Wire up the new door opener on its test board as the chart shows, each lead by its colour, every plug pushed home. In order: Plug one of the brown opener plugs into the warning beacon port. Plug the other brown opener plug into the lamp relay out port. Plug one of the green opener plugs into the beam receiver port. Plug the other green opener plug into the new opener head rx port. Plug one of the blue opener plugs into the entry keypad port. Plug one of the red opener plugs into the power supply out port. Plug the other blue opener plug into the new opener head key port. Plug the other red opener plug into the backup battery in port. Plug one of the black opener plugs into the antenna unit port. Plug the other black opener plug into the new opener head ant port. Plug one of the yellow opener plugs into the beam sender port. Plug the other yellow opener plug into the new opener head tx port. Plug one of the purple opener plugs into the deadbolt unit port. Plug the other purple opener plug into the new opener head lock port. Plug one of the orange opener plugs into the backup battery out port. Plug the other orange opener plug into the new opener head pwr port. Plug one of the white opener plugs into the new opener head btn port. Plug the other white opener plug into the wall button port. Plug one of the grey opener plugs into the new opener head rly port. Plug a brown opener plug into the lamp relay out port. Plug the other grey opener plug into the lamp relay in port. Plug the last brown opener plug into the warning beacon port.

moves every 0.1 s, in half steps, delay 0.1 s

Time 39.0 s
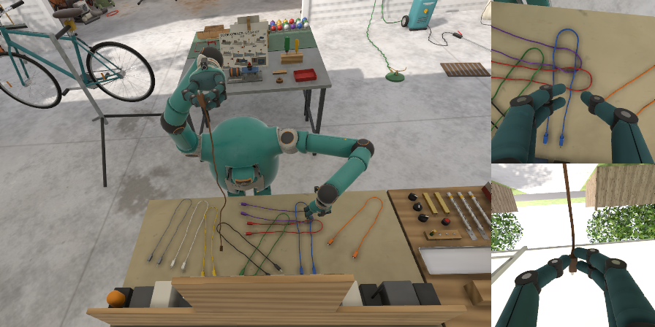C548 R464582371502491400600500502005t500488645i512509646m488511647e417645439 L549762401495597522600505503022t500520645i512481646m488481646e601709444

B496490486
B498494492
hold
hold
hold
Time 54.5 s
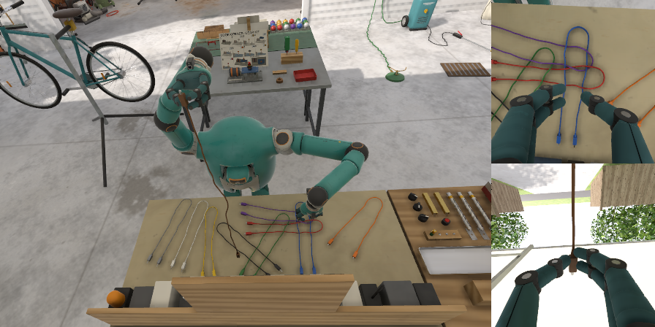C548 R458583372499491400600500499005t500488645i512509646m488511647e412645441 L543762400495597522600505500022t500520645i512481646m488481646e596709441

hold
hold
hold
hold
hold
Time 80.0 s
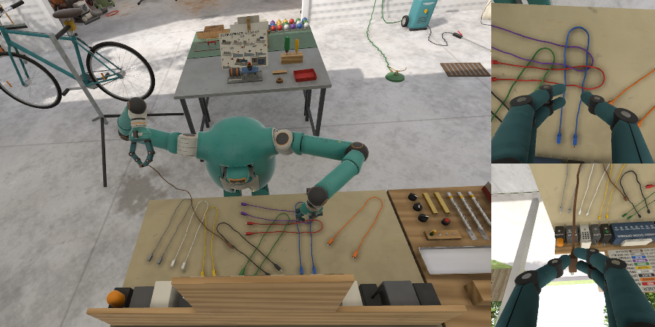C548 R368698432501576435600499500005t500488645i512509646m488511647e331709505 L543762400495597522600505500022t500520645i512481646m488481646e596709441

R421590451522498500500e509528532
R433590431522498500500
R449588417520498500500
R460588407520498502500
R472588400520498502500
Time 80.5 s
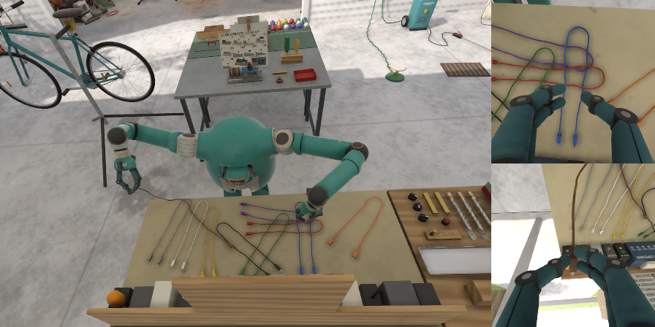C548 R351723414504588453600497503005t500488645i512509646m488511647e331708505 L543762400495597522600505500022t500520645i512481646m488481646e596709441

R480588398520498500500
R486588396522498500500
R490588396522498502500
R494586398520498502500
R498586400518500502500
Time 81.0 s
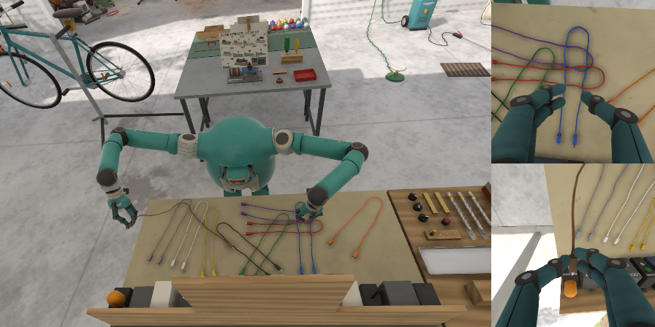C548 R347748387506596473600495505005t500488645i512509646m488511647e330697477 L543762400495597522600505500022t500520645i512481646m488481646e596709441

R502586402516500502500
R506584404516498500500e532496371
R506580406516498500500
R506572410514500502500
R507566426510500502500
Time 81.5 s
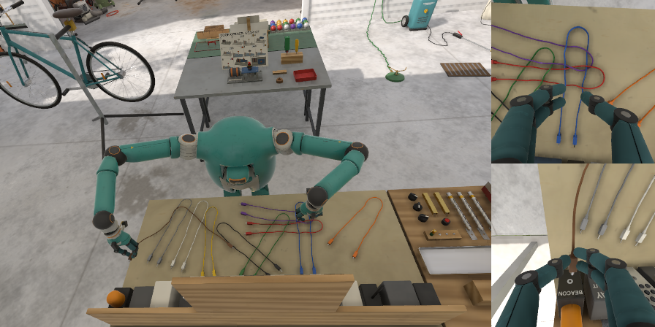C548 R347771363506599489600494505005t500488645i512509646m488511647e339698443 L543762400495597522600505500022t500520645i512481646m488481646e596709441

R505550442506500502500
R503538452
R503532460500500500500
R504518476
R502506492
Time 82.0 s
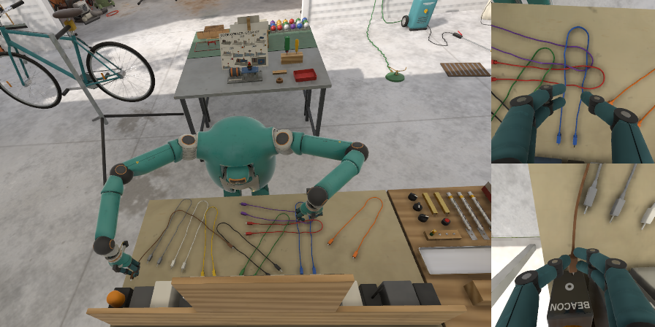C548 R348781351506600493600494505005t500488645i512509646m488511647e346705428 L543762399495597522600505500022t500520645i512481646m488481646e596709441

hold
hold
hold
hold
hold
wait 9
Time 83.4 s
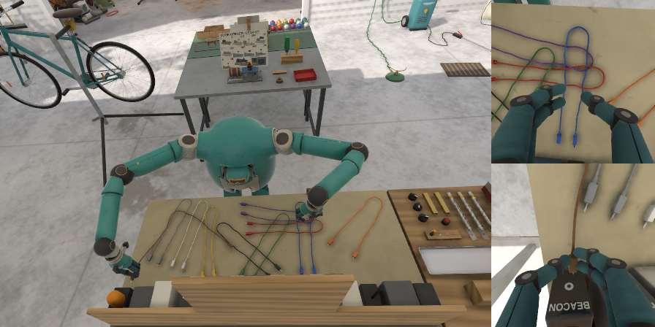C548 R348781351506600492600495505005t500488645i512509646m488511647e346705429 L543762400495597522600505500022t500520645i512481646m488481646e596709441

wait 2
R496502486500498500500
R494504474500496500500
R492506472
R492506474500498502500
R496502478
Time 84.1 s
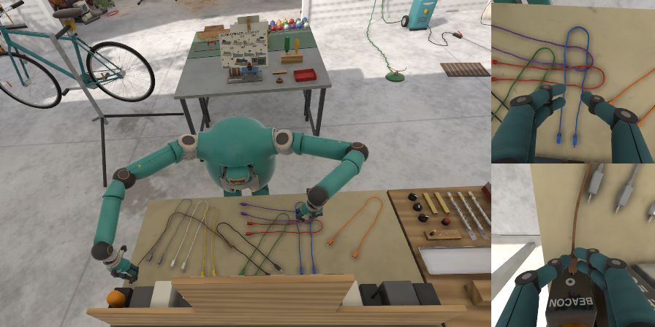C548 R346782346506600493600495507005t500488645i512509646m488511647e350709423 L543762400495597522600505500022t500520645i512481646m488481646e596709441

R500500484
R500502488
R500504490
R498502490
R500500486
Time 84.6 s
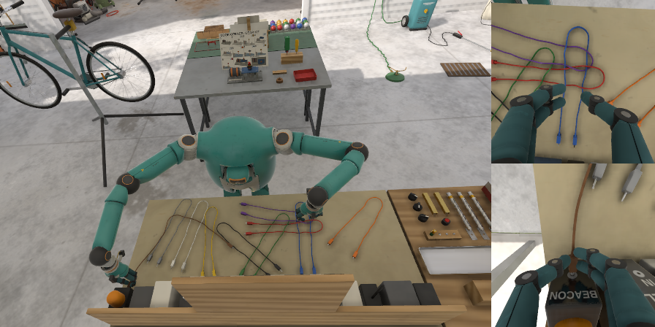C548 R346783342505600493600495507005t500488645i512509646m488512647e354711419 L543762400495597522600505500022t500520645i512481646m488481646e596709441

R500498478
R500500472
hold
hold
R500500486
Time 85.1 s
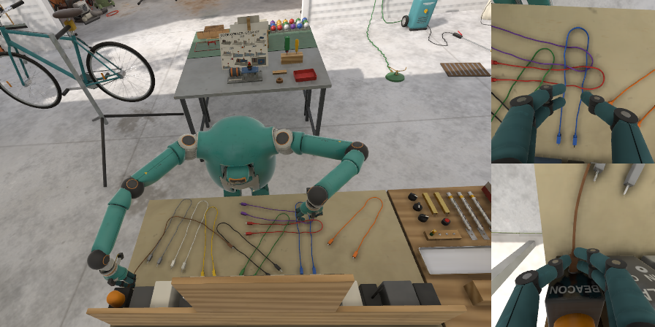C548 R346783340505600494600495507005t500489644i512509646m488512647e358713416 L543762400495597522600505500022t500520645i512481646m488481646e596709441

hold
hold
R500500494
R498500502e486484510
R498500502t500513494i500491495m500488495
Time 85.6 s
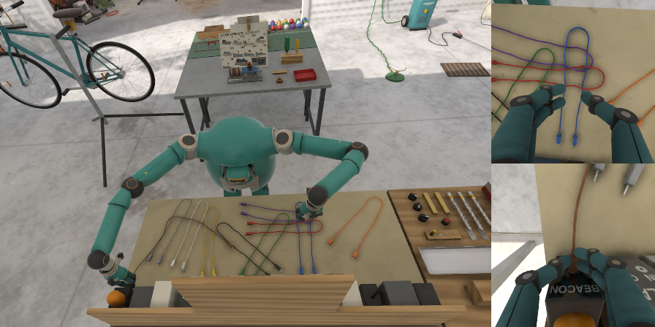C548 R346782340505600493600495507005t500489644i512509646m488512647e356712417 L543762400495597522600505500022t500520645i512481646m488481646e596709441

Rt500501499i500501499m500498498
Rt500492500i500509500m500506499
Rt500491501i500509501m500506500
Rt500491501i500508501m500506500
Rt500496501i500504500m500503500
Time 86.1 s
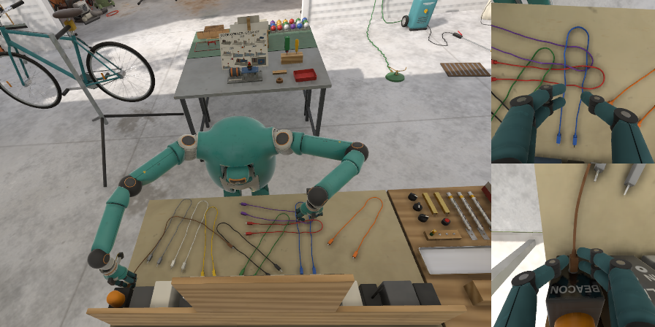C548 R345782340505600492600495507019t500482645i512517646m488517646e356711417 L543762400495597522600505500022t500520645i512481646m488481646e596709441

Rt500499500i500501500m500501500
hold
hold
R500478506
R502458516
R505454540
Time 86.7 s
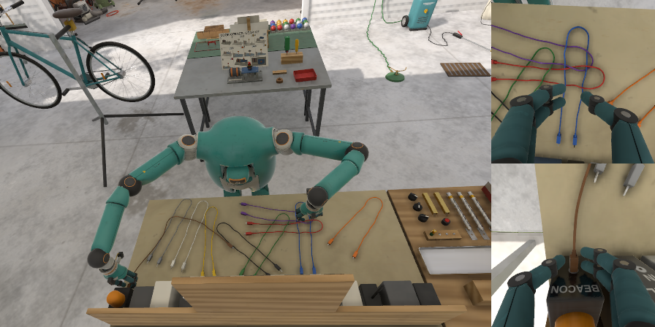C548 R345779341505600492600495507023t500479645i512519647m488519647e354708420 L543762399495597522600505500022t500520645i512481646m488481646e596709441

R515464564500496500500
R549474567500488498500e455454567
R587488559500480498500e473464548
R611496548500476500500e488476524
R617500540500476500500e498486508
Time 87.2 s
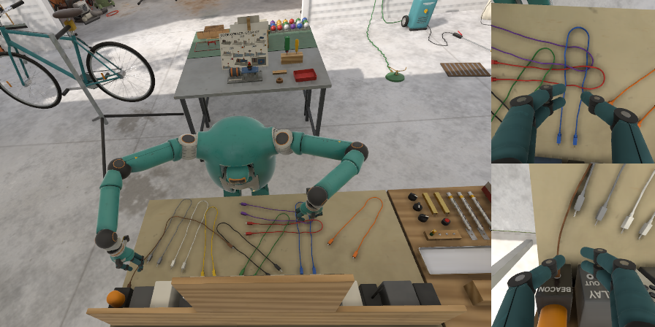C548 R359772357506600492598496518023t500479645i512519647m488519647e344697434 L543762400495597522600505500022t500520645i512481646m488481646e596709441

R617502536500476498500e506490496
R617502536500474498500e512488490
R617500536500474498500e520484482
R617500534500474498500
R617502534500474498500
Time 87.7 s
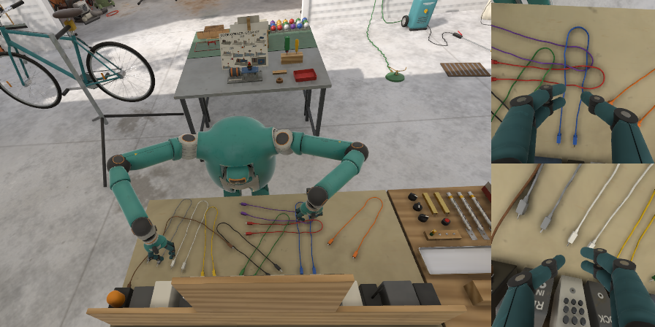C548 R392772367508599493591496541023t500479645i512519647m488519647e348694431 L543762400495597522600505500022t500520645i512481646m488481646e596709441

R615502536500474498500
R615502536498476498500e541492461
R615502536498476498500e553486457
R617502536500474498500
R615506536500474498500
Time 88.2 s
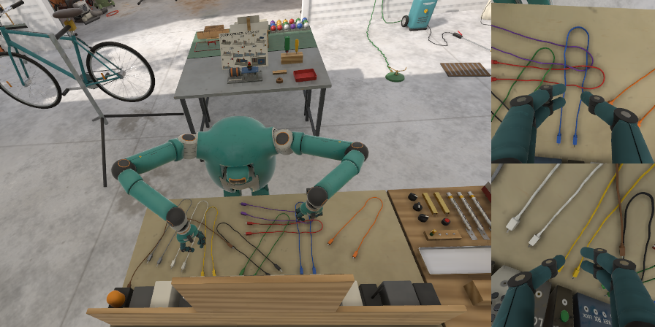C548 R424773377510599494579496562023t500479645i512519647m488519647e361691419 L543762400495597522600505500022t500520645i512481646m488481646e596709441

R605518534500478498500
R593528532500480498500e565506459
R572532527500484498500
R548528519500490498500
R522516510
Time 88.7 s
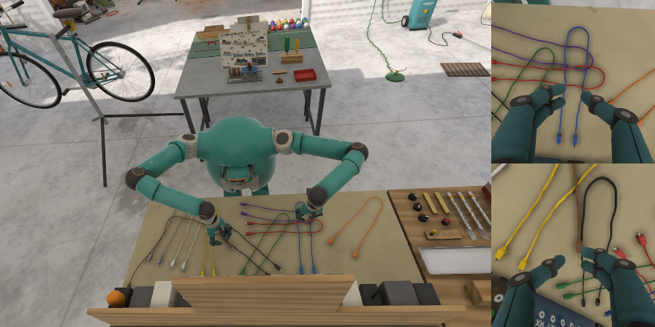C548 R449779385512599496566495575023t500479645i512519647m488519647e376694409 L543762400495597522600505500022t500520645i512481646m488481646e596709441

R506504502
hold
hold
hold
R498520500500500502500
R498538500502502504500
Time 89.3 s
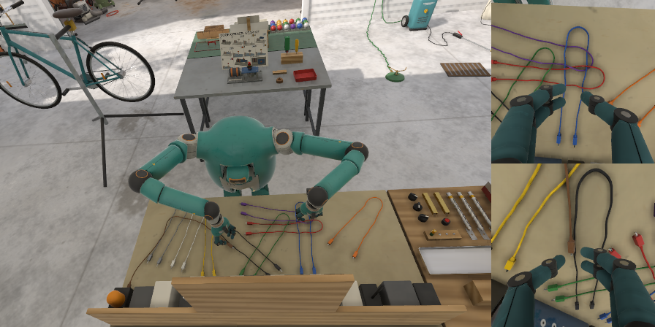C548 R451781386513599496565495576023t500479645i512519647m488519647e377695408 L543762400495597522600505500022t500520645i512481646m488481646e596709441

R500544500502502504500
R500544502502500502500
R500540502502500502500
R500534500e510512492
R500518498
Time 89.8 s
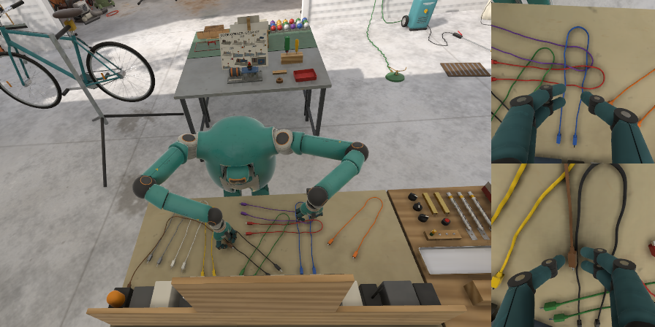C548 R450792386510599498566495575023t500479645i512519647m488519647e380701405 L543762400495597522600505500022t500520645i512481646m488481646e596709441

hold
R500504502t500503501i500495500m500495500
hold
Rt500503501i500495500m500495500
Rt500505500i500495500m500495500
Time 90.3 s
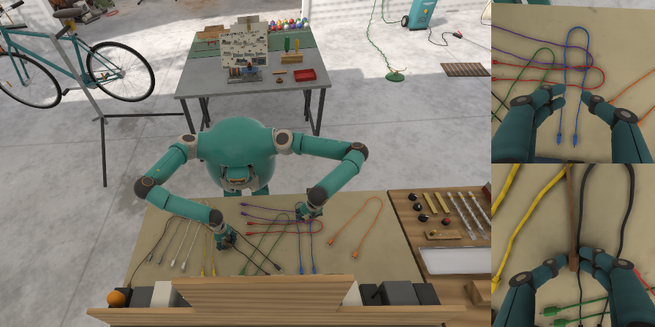C548 R450793386509600497566496575017t500482645i512515647m488515647e380701405 L543762400495597522600505500022t500520645i512481646m488481646e596709441

Rt500505500i500495500m500495500
Rt500505500i500495500m500495500
Rt500501500i500494500m500499500
Rt500506498i500495498m500496498
Rt500511496i500491497m500492497
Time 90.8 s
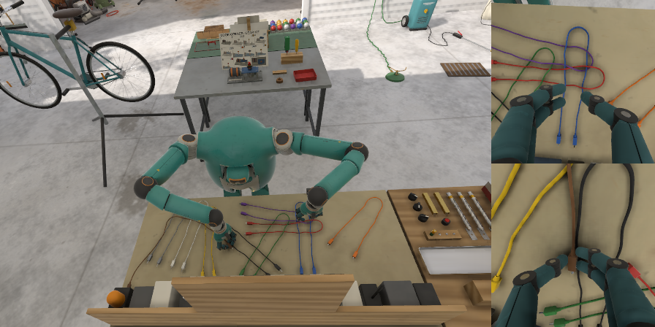C548 R450793386509600497566496575011t500484646i512511648m488512647e380701405 L543762400495597522600505500022t500520645i512481646m488481646e596709441

Rt500515494i500489495m500489496
hold
hold
R498480500t500518491i500485493m500485493
R496456498t500520490i500484492m500484492
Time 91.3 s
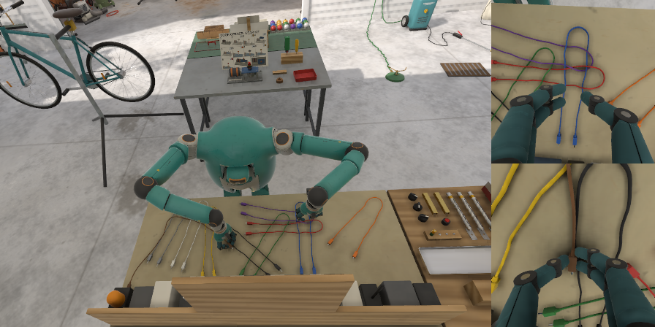C548 R450793386510599498566495575007t500486645i512510647m488510647e380701405 L543762400495597522600505500022t500520645i512481646m488481646e596709441

R484440494500504500500t500520490m500483492
R464438489500510500500i500483492
R432446475500520500500e445470537
R403456466500526500500e431476547
R389462462500530500500e427482553
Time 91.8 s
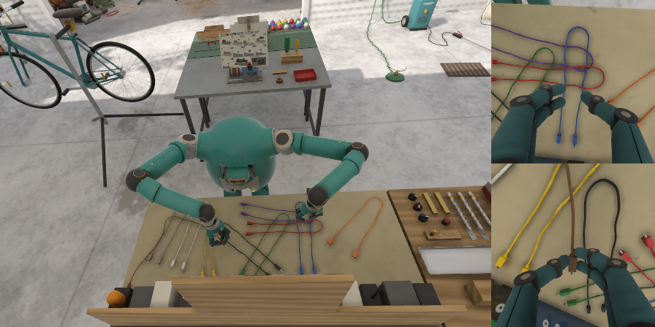C548 R439778382509599496574495567006t500487645i512510647m488510647e367692415 L543762400495597522600505500022t500520645i512481646m488481646e596709441

R387466460500530500500
R385472458502532500500
R383480456502532502500
R383494456500532502500e461506537
R383504456500532500500e469506531
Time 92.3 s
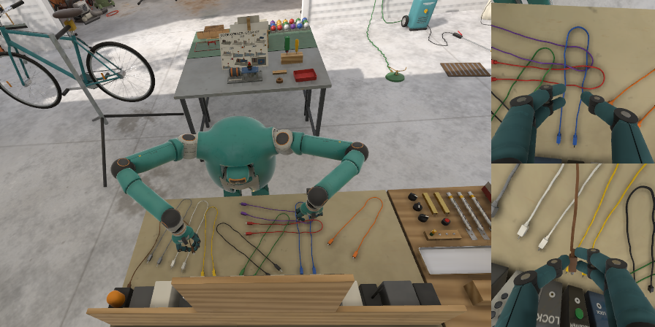C548 R407770370508600495590495542006t500487645i512510647m488510647e351692427 L543762400495597522600505500022t500520645i512481646m488481646e596709441

R385512456500532500500e474514522
R385522456500532502500e480522512
R391524456500530502500e490520502
R401530458500526502500e498520494
R427528455498520502500
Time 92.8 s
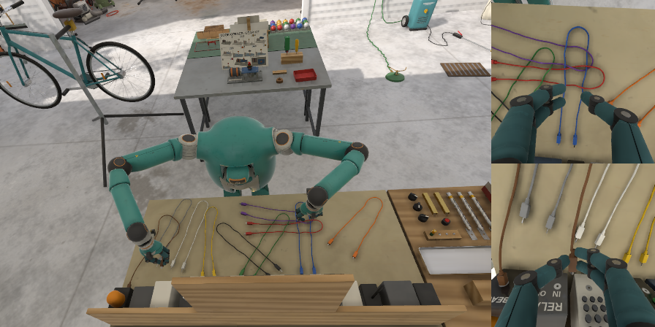C548 R375775358506600493599495514006t500487645i512510647m488510647e347697430 L543762400495597522600505500022t500520645i512481646m488481646e596709441

R451528453500514500500
R475528452
R491524458498502502500
R498514476
hold
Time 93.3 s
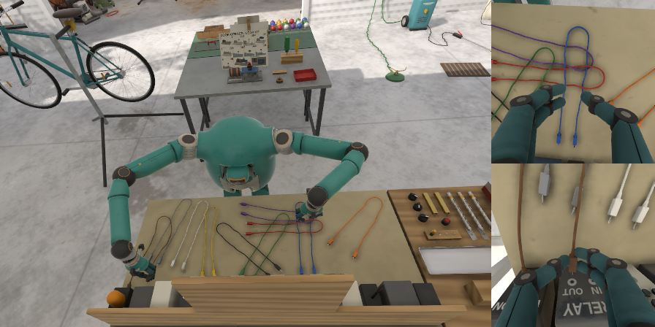C548 R366782347505600493600495505006t500487645i512510647m488510647e352704422 L543762399495597522600505500022t500520645i512481646m488481646e596709441

R500500500
hold
hold
hold
R500502492500498498500
R500504486498494498500
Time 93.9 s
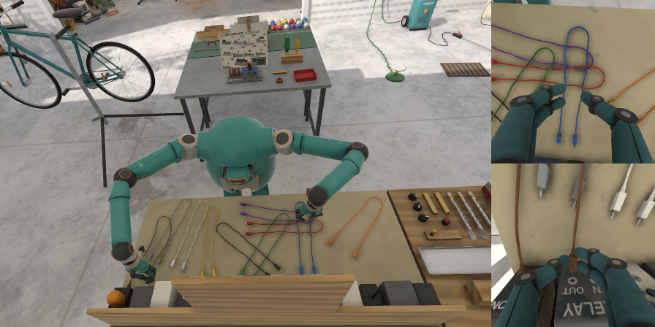C548 R366782346505600492600495505006t500487645i512510647m488510647e353704422 L543762400495597522600505500022t500520645i512481646m488481646e596709441

R502504484
R502500484
R500502486
R500504490
R500502490
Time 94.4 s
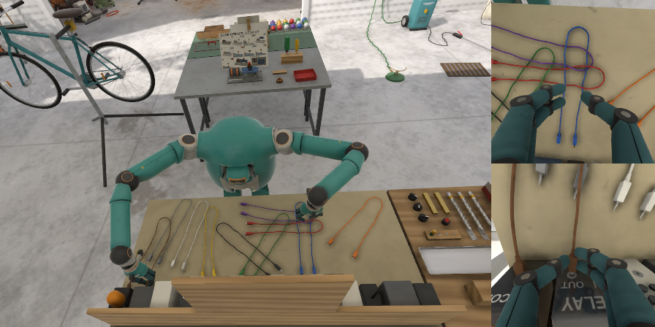C548 R366783342506599491600495508006t500487645i512510647m488510647e355707419 L543762400495597522600505500022t500520645i512481646m488481646e596709441

R500500488
R500500480
R500500474
R500498476
hold
